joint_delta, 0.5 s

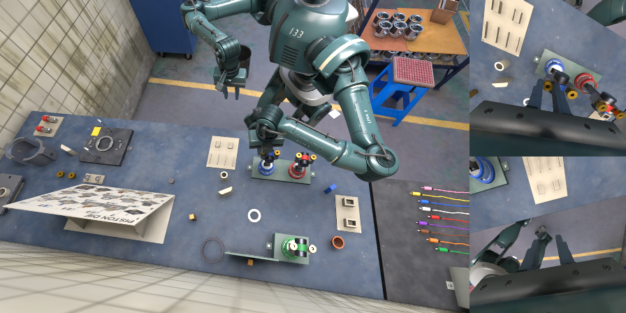R joints 90 10 -79 105 92 -100 40, 352 34 1041, 0 1 -100, 82 -57 0, 32. L joints 74 72 -68 128 90 -98 -58, 350 286 999, 0 0 -100, -92 39 0, 19. Torso joints 415. Base. Camera 570 552 1697, -15 -38 -91, -89 45 -4

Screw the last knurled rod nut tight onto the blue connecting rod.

L498500503499500500414481 B500500500
